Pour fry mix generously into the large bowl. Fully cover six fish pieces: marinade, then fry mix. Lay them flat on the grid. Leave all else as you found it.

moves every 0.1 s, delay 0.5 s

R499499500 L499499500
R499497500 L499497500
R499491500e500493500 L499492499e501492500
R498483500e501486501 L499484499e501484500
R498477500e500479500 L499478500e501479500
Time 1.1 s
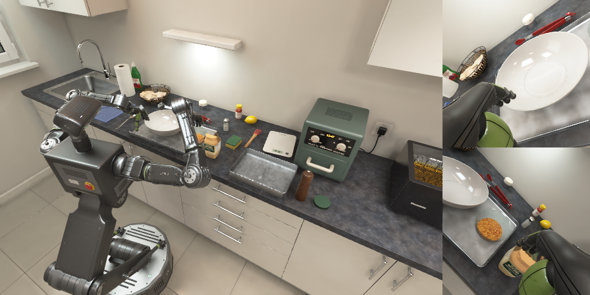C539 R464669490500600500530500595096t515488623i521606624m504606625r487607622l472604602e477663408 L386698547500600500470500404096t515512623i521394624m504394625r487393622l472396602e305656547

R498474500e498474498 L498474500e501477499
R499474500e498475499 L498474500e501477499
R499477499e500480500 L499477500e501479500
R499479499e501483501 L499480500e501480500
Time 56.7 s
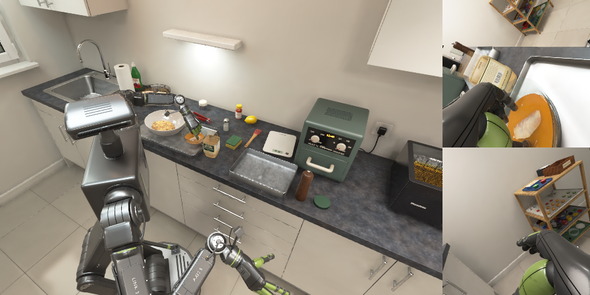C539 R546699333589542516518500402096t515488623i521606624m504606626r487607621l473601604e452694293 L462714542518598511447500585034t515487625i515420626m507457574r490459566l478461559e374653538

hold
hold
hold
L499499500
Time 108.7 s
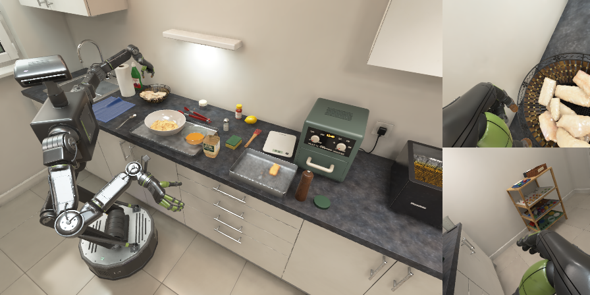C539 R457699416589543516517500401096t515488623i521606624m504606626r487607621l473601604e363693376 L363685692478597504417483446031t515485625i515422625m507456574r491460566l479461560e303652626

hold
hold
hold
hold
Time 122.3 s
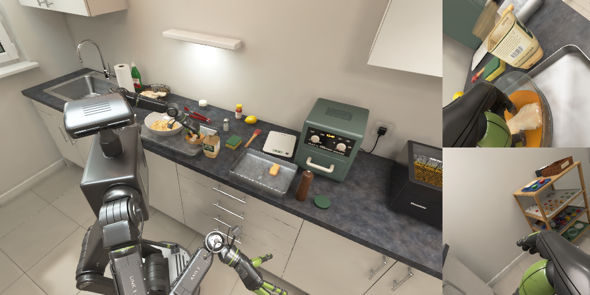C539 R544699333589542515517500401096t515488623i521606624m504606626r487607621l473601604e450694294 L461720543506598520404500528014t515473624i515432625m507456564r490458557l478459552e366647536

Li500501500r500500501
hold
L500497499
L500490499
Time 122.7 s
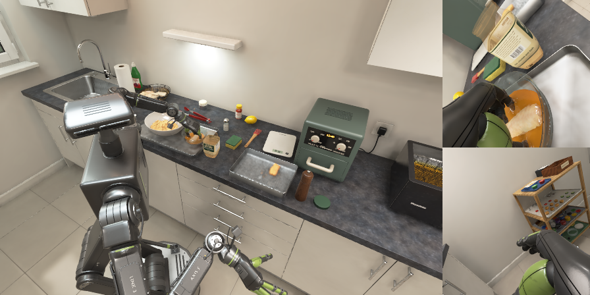C539 R544699333589542515517500401096t515488623i521606624m504606626r487607621l473601604e450694294 L461720543506598520404500528035t515488624i515418625m506457573r490460565l479461559e366647536

L500484501
L501481505
L503481509
L504483512
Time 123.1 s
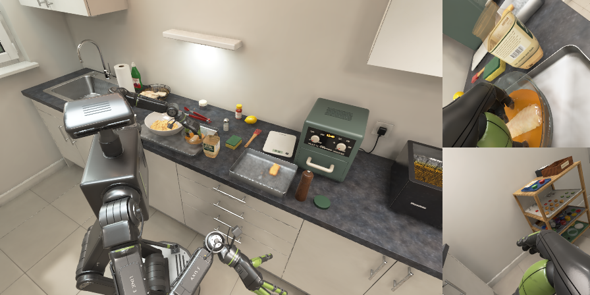C539 R544699333589542515517500401096t515488623i521606624m504606626r487607621l473601604e450694294 L461720543506598520404500528035t515488625i515419625m506457574r490460566l479461559e366647536

L504488512
L502494507
L501497502
hold
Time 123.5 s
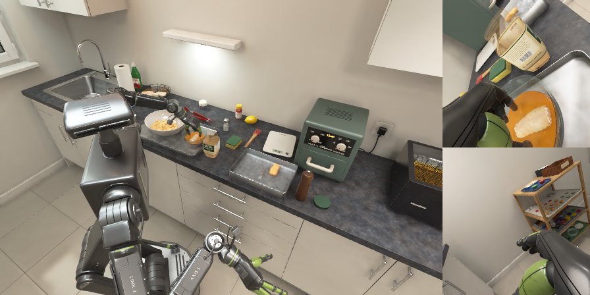C539 R544699333589542515517500401096t515488623i521606624m504606626r487607621l473601604e450694294 L462714544506598520404500528035t515488625i515419625m506456574r490460566l479461559e364647535

hold
hold
hold
hold
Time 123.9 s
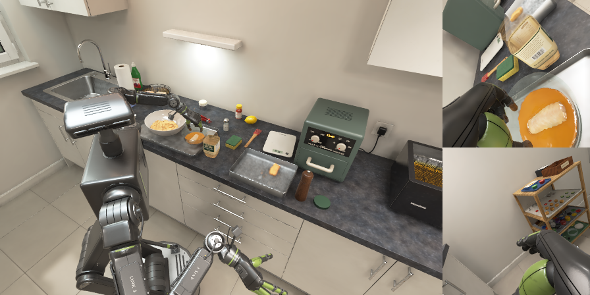C539 R544699333589542515517500401096t515488623i521606624m504606626r487607621l473601604e450694294 L463710548506598520404500528035t515488625i515419625m506456574r490460566l479461559e365647536

hold
L494500487500504500500t500498500i500502500e494502497
L489500476500507500500t501494500i501507500m500500499r500500498l500499499
L488502472500508500500t500498500i500502500m500500501r501500500l500499500
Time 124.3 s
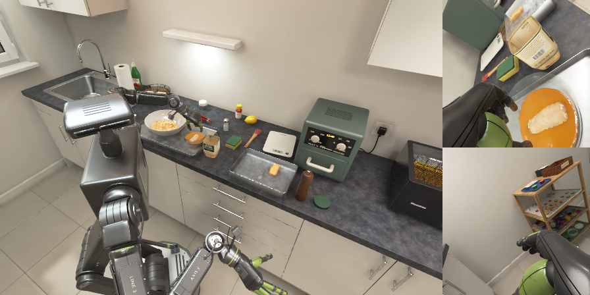C539 R544699333589542515517500401096t515488623i521606624m504606626r487607621l473601604e450694294 L463709549506598520404500528035t515488625i515419625m506456574r490460566l479461559e365647536

L489507474500508500500t500494499i501506499m500500499r500500499l500499499
L493513484500505500500t500501500i500498500m500500501r500500501l501500501
L498517495
L501519499
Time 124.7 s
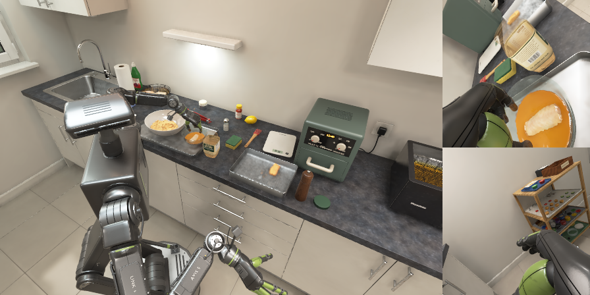C539 R544699333589543515517500401096t515488623i521606624m504606626r487607621l473601604e450694294 L462710545507598520405500532034t515487625i515420625m506456574r490460566l479461559e364648535

L501518500
L500510500
hold
hold
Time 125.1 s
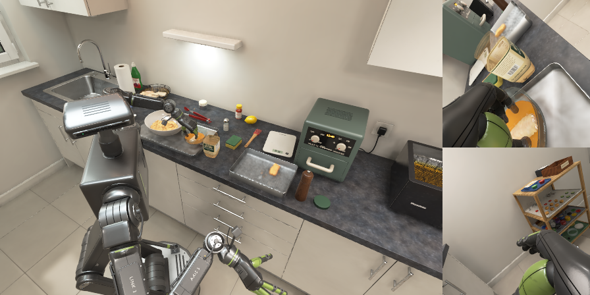C539 R544699333589542515517500401096t515488623i521606624m504606626r487607621l473601604e450694294 L458714536509598519408500540028t515483624i515424625m506457574r490460566l479461559e360646533

hold
hold
L500500501
Lt500501499
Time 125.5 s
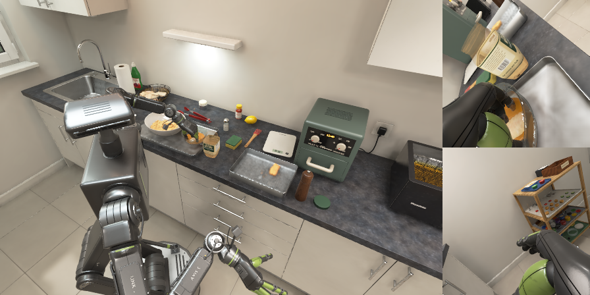C539 R544699333589542515517500401096t515488623i521606624m504606626r487607621l473601604e450694294 L458720536509598519408500540030t515484625i515422625m506457575r490460566l479461559e363647534

hold
hold
hold
hold
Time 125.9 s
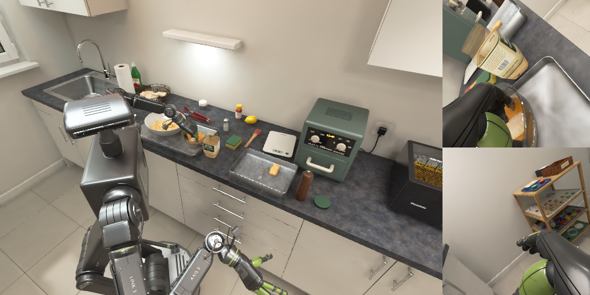C539 R544699333589542515517500401096t515488623i521606624m504606626r487607621l473601604e450694294 L458720536509598519408500540030t515484625i515422625m506457575r490460566l479461559e363647534

L500502500t500498501i500502500
L500506500t500488501i500512500
L499507499
L499506499t501490500i500511500
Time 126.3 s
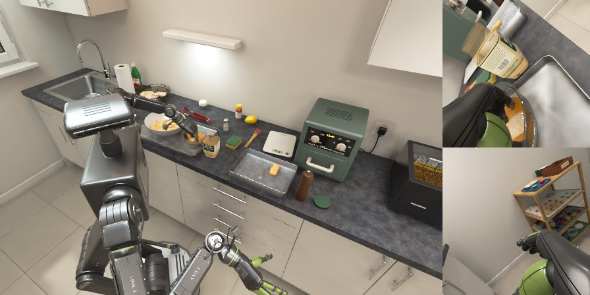C539 R544699333589542515517500401096t515488623i521606624m504606626r487607621l473601604e450694294 L458720537509598519408500540031t515485624i515422625m506457575r490460566l479461559e363647534

Lt502495499i501506499m500500499
L499503500t502490498i501512498m500500497r500500497l500500498
Lt503486497i502516496
Lm500500497r500500497l501500497
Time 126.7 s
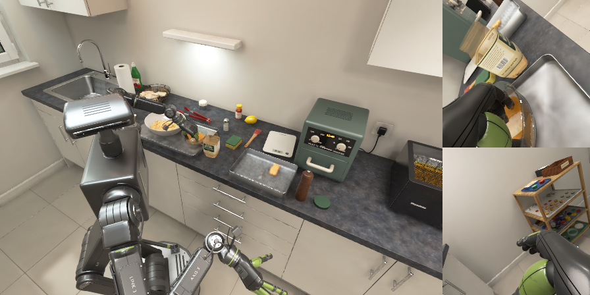C539 R544699333589542515517500401096t515488623i521606624m504606626r487607621l473601604e450694294 L458721537509598519408500540023t513479624i515426626m506457575r490460566l479461559e363647535

Lm500500497r500500497l501500497
Lm500500497r500500497
Lm500500497r500500497l500500498
Lm500500497r500500497l500500498
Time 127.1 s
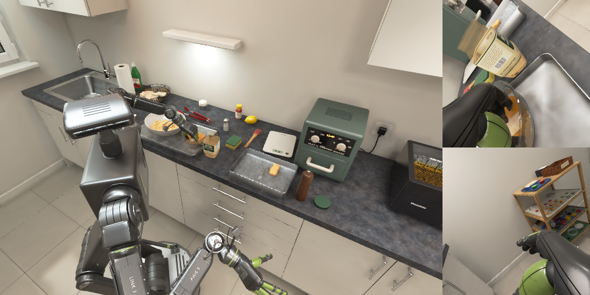C539 R544699333589542515517500401096t515488623i521606624m504606626r487607621l473601604e450694294 L458722537509598519408501540018t513476624i515430626m506456573r490460565l479461558e363647535

Lm500500497l500500498
L499501499i501510498m500500497r500499497l500499498
L499496499t502492498i501508498m500500497l500499498
L500489499t502493499i501507499
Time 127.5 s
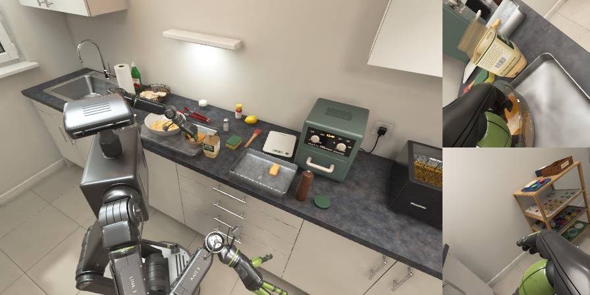C539 R544699333589542515517500401096t515488623i521606624m504606626r487607621l473601604e450694294 L458722537509598519408500540014t514474624i515433625m506456569r490460561l479461555e363647535

L501482500t501494499i501507499m500499499r499499499l500499499
L501478502t501495499i501505499r499498500l500499500
L502474504t500495499m500500502r500499501l500500501
L504471506m500500503r500500502l501500502
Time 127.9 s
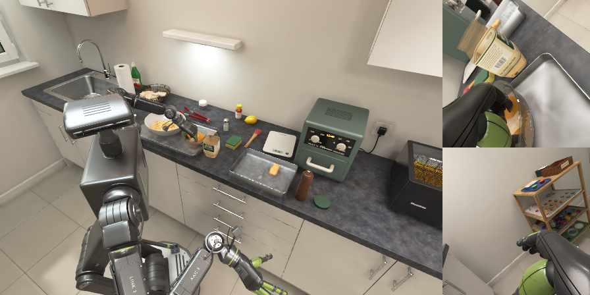C539 R544699333589542515517500401096t515488623i521606624m504606626r487607621l473601604e450694294 L458722537509598519408500540013t514473624i515433625m506456566r490460559l479460553e363647535

L506472510497501501500r500501502l501501502
L507476514494501503500m500500502r500500502
L510483521491500504500r500500501
L512490528489500505500l500500501
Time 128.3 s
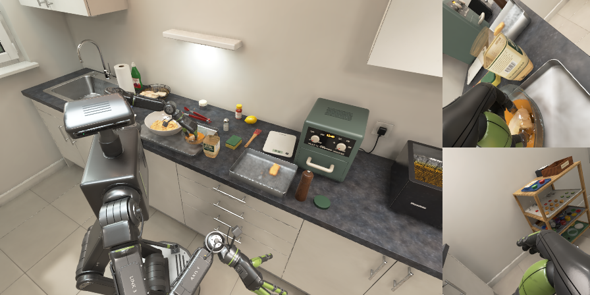C539 R544699333589542515517500401096t515488623i521606624m504606626r487607621l473601604e450694294 L458714537508598519408500540016t515474624i515432626m506456564r490458557l478459552e362646534

L513497530488500505500
L513501528488500505500
L510505521491500504500
L506510514494500503500
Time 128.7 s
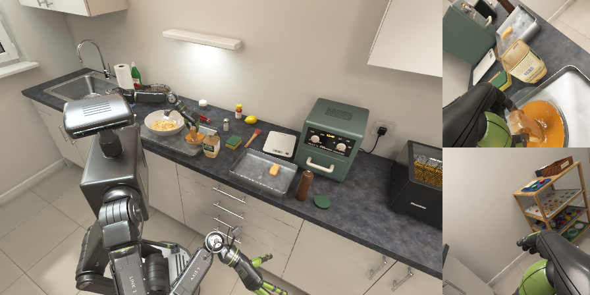C539 R544699333589542515517500401096t515488623i521606624m504606626r487607621l473601604e450694294 L461703543506599513409500541016t515475624i515432625m506456567r490459560l479460554e363647535

L501513504500500501500
L498515496505500498500
L495517491509499496500
L494518489512499495500
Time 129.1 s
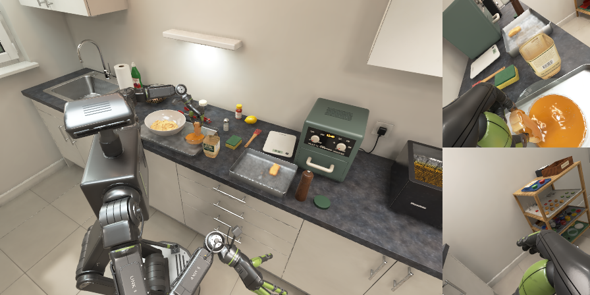C539 R544699333589543515517500401096t515488623i521606624m504606626r487607621l473601604e450694294 L467703554498600494409500541016t515475624i515432625m506456567r490458560l478460554e377651540

L493518487513500495500m500500501
L494515486513500495500
L495513487510500495500e486497495
L495511488507500496500e490500496
